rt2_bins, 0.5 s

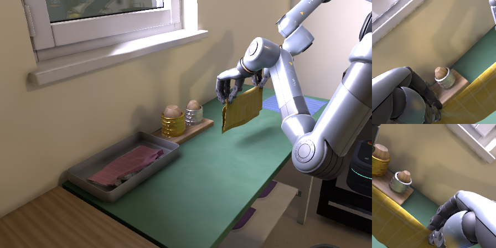R 490 -65 962, 11 -1 -99, 99 -3 12, 0, tips 13 45 123, 24 55 124, 6 59 126, -13 51 121. L 506 123 963, 12 -3 -99, -98 13 -12, 0, tips 15 -44 123, 24 -55 124, 6 -55 125, -13 -50 121. Base. Camera -11 978 1344, 58 -69 -43, -77 -63 -3

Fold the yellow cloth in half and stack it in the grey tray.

0 127 197 130 128 120 112 255 128 128 128 128 128 128 128 128 128 128 128 128 139 196 129 128 121 111 255 128 128 128 128 128 128 128 128 128 128 128 128 128 128 128
